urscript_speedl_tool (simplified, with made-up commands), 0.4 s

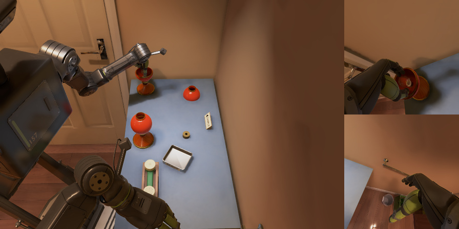R -44 665 241, 0 100 0, 96 0 -28, 96, tips 15 -12 123, 21 106 124, 4 106 125, -13 107 122, -28 104 102. L -142 914 1113, 0 100 1, 26 1 -97, 41, tips 14 -19 124, 24 -75 125, 7 -75 125, -10 -40 66, -22 -39 58. Base. Camera 1054, 1 75 66, 100 -1 0

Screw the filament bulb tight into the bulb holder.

right: speedl(in_tool([0.000, 0.000, 0.000, 0.00, 0.00, 0.00]), a=5)
right: rq_move(0)
right: set_thumb([0.000, 0.000, 0.000])
right: set_index([0.000, 0.000, 0.000])
right: set_middle([0.000, 0.000, 0.000])
right: set_ring([0.000, 0.000, 0.000])
right: set_little([0.000, 0.000, 0.000])
left: speedl(in_tool([0.001, -0.001, 0.003, 0.00, 0.01, 0.39]), a=5)
left: rq_move(218)
left: set_thumb([0.002, -0.028, 0.000])
left: set_index([0.000, 0.022, 0.000])
left: set_middle([0.000, 0.028, 0.000])
left: set_ring([0.000, 0.000, 0.000])
left: set_little([0.002, 0.000, 0.002])
set_base([0.000, 0.000, 0.000])
